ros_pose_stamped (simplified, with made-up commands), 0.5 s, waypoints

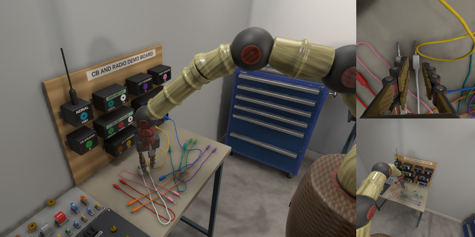R 743 235 48, 17 -10 -98, -49 -87 0, 23. Camera 158 736 743, 55 -66 -52, -77 -64 1
pose: {position: {x: 0.7433, y: 0.2352, z: 0.0481}, orientation: {x: 0.963, y: -0.253, z: 0.093, w: 0.026}}
gripper: {position: 0.0234}

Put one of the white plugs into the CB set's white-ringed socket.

pose: {position: {x: 0.7418, y: 0.2336, z: 0.0218}, orientation: {x: 0.963, y: -0.250, z: 0.096, w: 0.015}}
